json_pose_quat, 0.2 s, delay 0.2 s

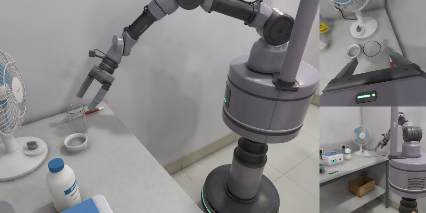R 722 237 912, 46 51 -72, 74 -67 0, 110. Camera 257 1013 1433, 17 -82 -54, -98 -20 -1
{"arm": {"position": [0.722, 0.237, 0.912], "rotation": [0.153, -0.849, -0.376, -0.339], "gripper": 0.110}}

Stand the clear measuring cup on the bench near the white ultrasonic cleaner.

{"arm": {"position": [0.749, 0.267, 0.870], "rotation": [0.152, -0.848, -0.375, -0.341]}}
